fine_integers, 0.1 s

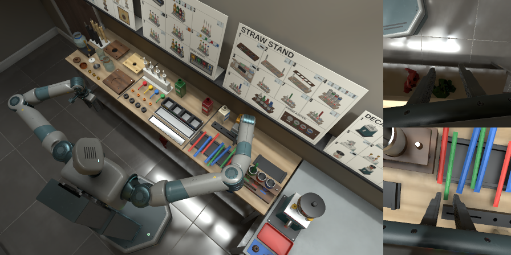R 618 -525 66, -14 2 -99, 21 98 0, 28. L 422 426 85, 0 0 -100, 0 100 0, 55. Base. Camera -37 -578 1488, 40 22 -89, 46 -89 -2
61846,-52507,6562,-3149,-29854,-151,2834,42222,42588,8501,41,31395,29,5524,0,0,0

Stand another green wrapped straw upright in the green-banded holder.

61927,-52541,6584,-3143,-29849,-220,2834,42246,42591,8484,39,31400,8,5524,3,-8,-3
